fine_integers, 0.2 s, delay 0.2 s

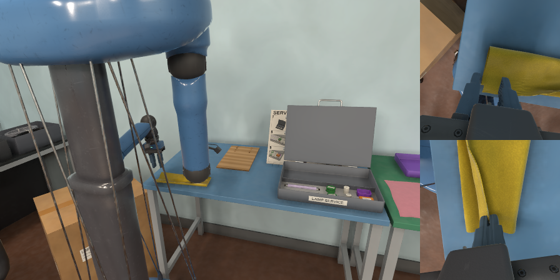R 397 -98 43, -5 -2 -100, 96 29 -5, 2. L 383 133 77, 1 -8 -100, 10 -99 8, 30. Base. Camera -648 -550 647, 87 33 -35, 34 -94 -6
39721,-9753,4257,-18597,-24948,640,215,38284,13333,7728,30538,1529,67,2979,0,0,0

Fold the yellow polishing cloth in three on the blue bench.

38351,-10128,4851,-20363,-25482,-1881,464,38278,13329,7731,30539,1530,69,2979,10,-14,1
